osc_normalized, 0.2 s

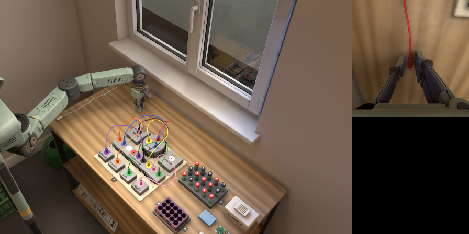R 889 -13 818, 0 1 -100, -100 -5 0, 22. Base. Camera 0 -1098 2170, 52 47 -71, 70 -71 4

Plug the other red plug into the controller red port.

[-0.001, 0.000, -0.059, 0.000, 0.000, 0.000, 0.64, 0.000, 0.000, 0.000]
